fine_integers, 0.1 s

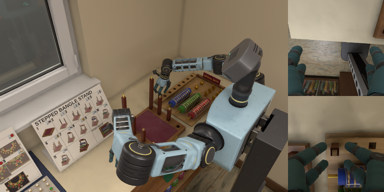R 602 -274 100, 17 -1 -98, -6 -100 0, 30, tips 19 -23 131, 19 23 131, -19 22 131, -19 -23 131. L 368 300 256, 0 0 -100, 0 -100 0, 112, tips 19 66 131, 19 -66 131, -19 -66 131, -19 66 131. Base. Camera -126 751 1174, 48 -57 -66, -76 -65 0
60213,-27394,10043,31227,-1007,2717,2956,1858,-2285,13108,1857,2291,13127,-1857,2228,13121,-1857,-2266,13085,36764,29987,25582,31401,0,-29,11170,1856,6612,13103,1857,-6615,13100,-1857,-6615,13100,-1857,6615,13100,0,0,0

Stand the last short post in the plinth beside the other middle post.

60456,-27328,9605,31216,-1008,2738,2984,1858,-2313,13142,1857,2319,13133,-1857,2223,13126,-1857,-2255,13090,36791,29969,25580,31405,0,-16,11170,1856,6612,13103,1857,-6616,13100,-1857,-6616,13100,-1857,6616,13100,-1,-3,0
